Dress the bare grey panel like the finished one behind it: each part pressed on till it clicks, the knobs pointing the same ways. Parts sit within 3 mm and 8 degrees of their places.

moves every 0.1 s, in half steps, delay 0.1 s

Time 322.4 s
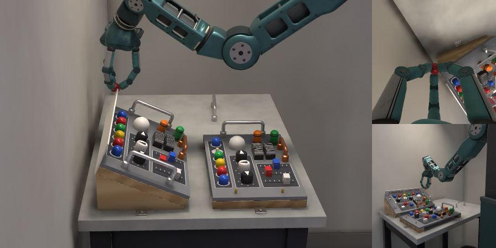C523 R455629620486599490558500418015t500486652i515508652m486508652e531604608

R582482459500474498500
R589516456501472496500
R589536454501470496500
R589546454500470498500
R589546456498470498500
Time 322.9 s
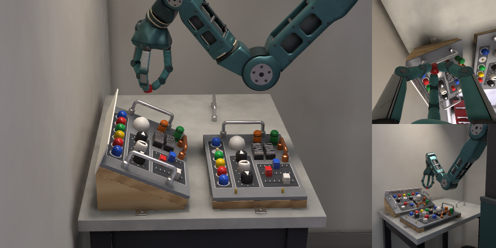C523 R477628608490599488576500435015t500486652i515508652m486508652e543615604

R589546456498468498500
R589544454500466498500
R589544456500466498500t500510496i486492493m513493494
R587546456498466498500t500508496i488493494m511494495
R583546457498464500500i489494494m510494495
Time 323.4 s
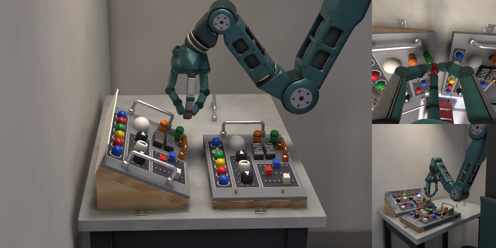C523 R504642595495599485593500464015t500486652i515508652m486508652e571631602

R580546460498464500500
R559544470498474500500
R537540480498484500500
R516528491498492500500
R504516497
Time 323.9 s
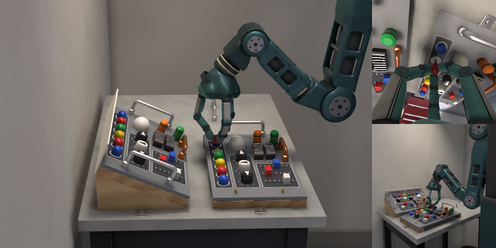C523 R518652587497599483599501485015t500486652i515509652m486508652e590635603

R500506500500500498500
hold
hold
hold
R496504501505500497500
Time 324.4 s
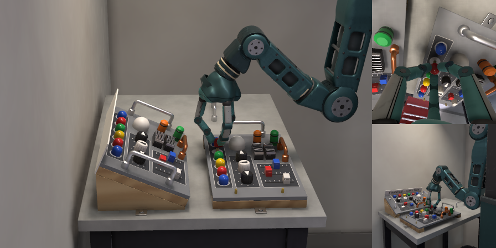C523 R518653587498598483599500485015t500486652i515509652m486508652e590635603

R494506501511500494500
R496506499
R500506498
R502506500
R500506502
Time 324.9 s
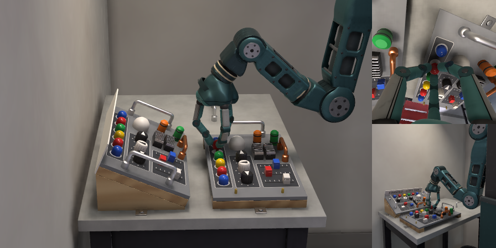C523 R517655587500599488599498485015t500486652i515509652m486508652e588635602

R500510500
R500514500
R500510500
hold
hold
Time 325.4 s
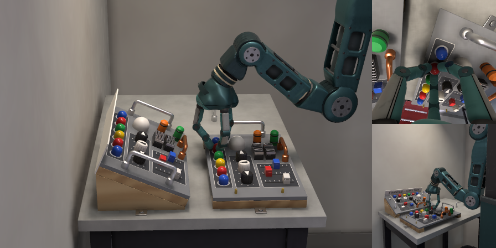C523 R517657587500599488599498485015t500486652i515509652m486508652e589635603

Rt500504498i494497497m506497497
Rt500501500i500500501m501500500
Rt500499500i501500500m499500500
Rt500499500i501501500m499501500
Rt500498500i501501499m498501500
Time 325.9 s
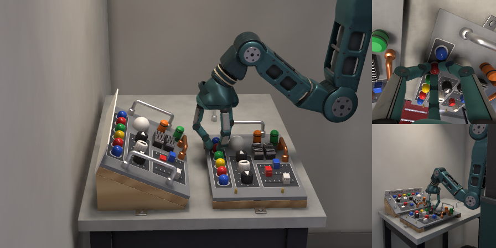C523 R517657587500599488599498485019t500484652i517510653m484509652e589635603

Rt500497500i502501500m498501500
Rt500494500i504502500m496502500
Ri503502500
Ri501501500
hold
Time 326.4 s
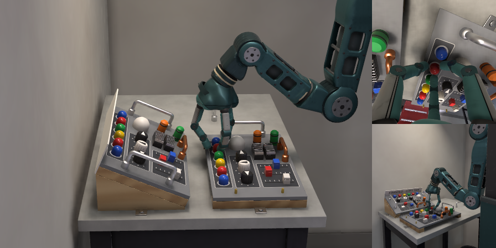C523 R517657587500599488599498485029t500477652i520511652m480511652e589635603

Rt500499500
hold
hold
R500482500
R500466500
R500474500
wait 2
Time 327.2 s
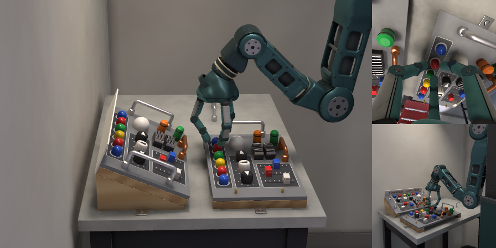C523 R517652587500599488599498485029t500477652i520511652m480511653e586634602

hold
R500498500504500501500t500505500i496498500m504497500
R500498498506500501500
R500498498506500501500t500505500i496497500m505497500
R500500498506500499500t500505500i495497500m505497500
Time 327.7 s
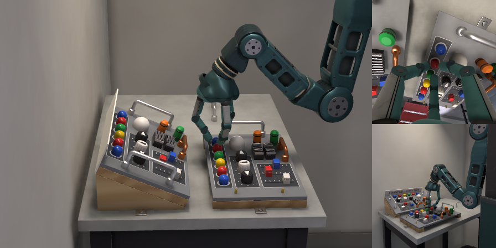C523 R517652587500600491599499485020t500482652i516509653m484509653e586634602

R500502500506500499500t500505500m505497500
R502502500506500501500t500505500i495497500m505497500
R502502500506500501500t500505500i495497500m505497500
R502502498506500501500t500505500i495497500m505497500
R500502498508500500500t500505500i495497500m505497500
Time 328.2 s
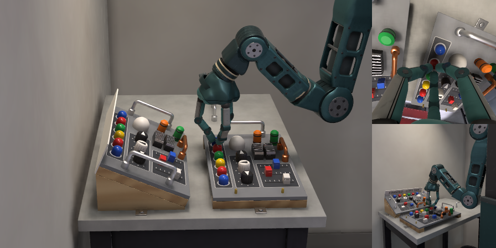C523 R518653587500600497599500485004t500490652i509505653m491505653e586634601

R500502498t500505500i495497499m505497499
R500508500504500499500t500501500i498499499m503498499
R500516500t500504498i494496497m507496497
R502522500t500505497m507496496
R500530502
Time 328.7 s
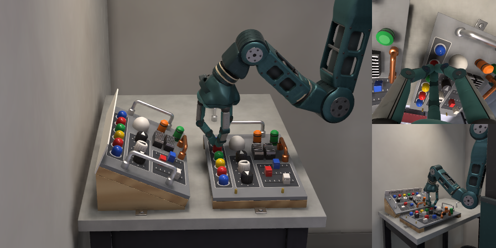C523 R518654587499600500599501485000t500492653i508505653m493504654e587634601

R500530502t500504498
Ri493496497
hold
hold
R498508500t500502499i495497498m506497498
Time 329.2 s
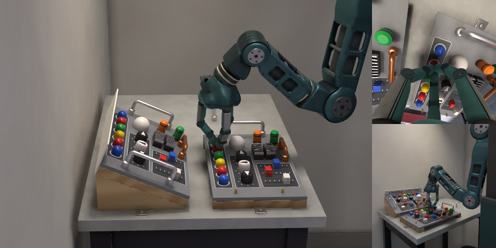C523 R518654587499600500599501485000t500493652i508505653m492504653e587634601

R499488504t500494500i502501499m498501499
R497474525500508500500t500487500i510506499m490506499
R500464549500518500500t500485500i513508500m487508500
R502458571500526500500m489506500
R501458587500532500500
